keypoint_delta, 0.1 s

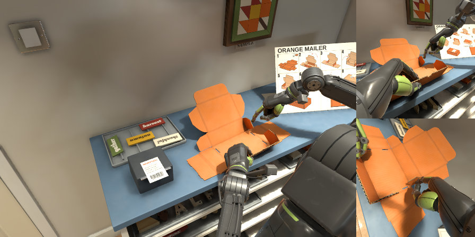R 346 557 742, 3 100 0, -89 3 45, 0, tips 33 78 94, 29 110 121, 6 40 64, -10 37 59, -22 37 55. L 228 583 576, 55 66 51, 23 46 -86, 0, tips 15 -42 124, 20 -55 126, 5 -53 125, -12 -50 121, -27 -50 110. Base. Camera 620, -2 58 82, 100 4 0

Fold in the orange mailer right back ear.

R514480529532492482532498481t500500500i501500500m500500499r500500500l500500500 L499502501501501498501501498t498467482i500523489m500506498r500503499l500499500 B500500500
